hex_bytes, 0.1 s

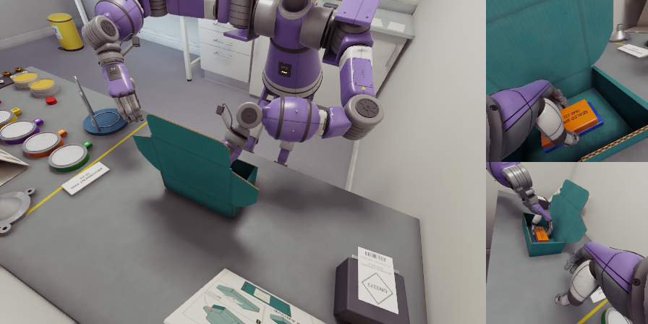R -294 437 590, 16 99 1, 33 -4 -94, 53, tips 14 13 125, 21 81 126, 4 81 126, -12 81 121. L -58 540 425, -22 97 11, 44 0 90, 50, tips 15 -12 124, 21 -77 125, 4 -77 125, -13 -76 121. Base. Camera 1378, 6 74 67, 100 -8 0

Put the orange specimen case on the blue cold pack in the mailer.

79A7FF80B81D7C97396828008008008008008008008008008008008008388056F98008008007B2800800800800800800800800800800800800800800800
